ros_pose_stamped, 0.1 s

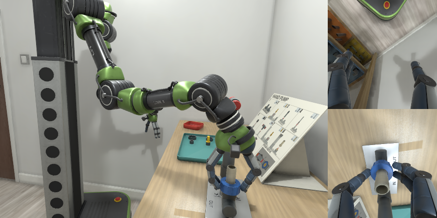R 527 -633 838, -1 1 -100, -94 35 1, 46, tips 0 -33 145, 12 30 146, -12 30 147. L 379 252 688, 0 0 -100, -50 87 0, 126, tips 0 75 145, 12 -74 147, -12 -74 147. Camera 306 -1046 1103, 12 98 -18, 99 -11 3
right_pose: {position: {x: 0.5271, y: -0.6331, z: 0.8382}, orientation: {x: 0.568, y: -0.823, z: -0.005, w: 0.002}}
right_gripper: {position: 0.0464}
right_thumb: {thumb_x: 0.0000, thumb_y: -0.0335, thumb_z: 0.1453}
right_index: {index_x: 0.0115, index_y: 0.0302, index_z: 0.1463}
right_middle: {middle_x: -0.0115, middle_y: 0.0299, middle_z: 0.1465}
left_pose: {position: {x: 0.3791, y: 0.2516, z: 0.6879}, orientation: {x: 0.257, y: -0.966, z: -0.001, w: 0.002}}
left_gripper: {position: 0.1261}
left_thumb: {thumb_x: 0.0000, thumb_y: 0.0752, thumb_z: 0.1454}
left_index: {index_x: 0.0115, index_y: -0.0741, index_z: 0.1465}
left_middle: {middle_x: -0.0115, middle_y: -0.0741, middle_z: 0.1465}

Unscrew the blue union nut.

right_pose: {position: {x: 0.5282, y: -0.6330, z: 0.8388}, orientation: {x: 0.536, y: -0.844, z: 0.000, w: 0.001}}
right_gripper: {position: 0.0427}
right_thumb: {thumb_x: 0.0000, thumb_y: -0.0314, thumb_z: 0.1457}
right_index: {index_x: 0.0115, index_y: 0.0274, index_z: 0.1463}
right_middle: {middle_x: -0.0115, middle_y: 0.0265, middle_z: 0.1465}
left_pose: {position: {x: 0.3792, y: 0.2516, z: 0.6879}, orientation: {x: 0.257, y: -0.966, z: -0.001, w: 0.002}}
